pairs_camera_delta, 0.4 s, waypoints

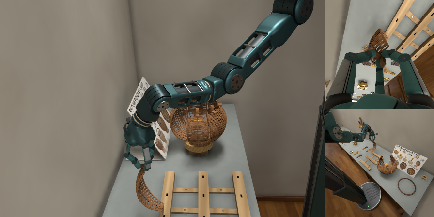R -60 181 1005, 11 90 43, 99 -5 -14, 15, tips 0 -19 152, 13 7 153, -12 7 152. Base. Camera 855, -7 -89 -44

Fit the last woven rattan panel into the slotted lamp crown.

position x=+6 y=-49 z=+20 rotation rx=-5.0 ry=+22.2 rz=+19.4 grip=-15 thumb thumb_x=+0 thumb_y=+18 thumb_z=-9 index index_x=-23 index_y=-14 index_z=-16 middle middle_x=+22 middle_y=-13 middle_z=-15 | base forward=+0 left=+0 turn_left=+0.0
